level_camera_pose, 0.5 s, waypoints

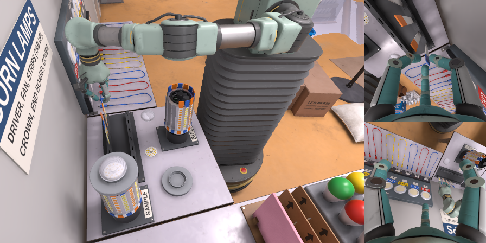R -145 211 835, 0 100 0, 9 0 -100, 142, tips 0 -82 147, 71 41 147, -71 41 147. L -256 542 582, 0 100 0, -96 0 -27, 20, tips 0 18 147, 15 -9 146, -15 -9 146. Base. Camera 1449, 5 75 66, 100 -7 0
R464553459500600500509500400142t500500500i500500500m500500500 L436635395500600500404500473020t500500500i500500500m500500500 B500500500

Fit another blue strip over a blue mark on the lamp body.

L436636396500600500404500473011t500495500i497502500m504502500
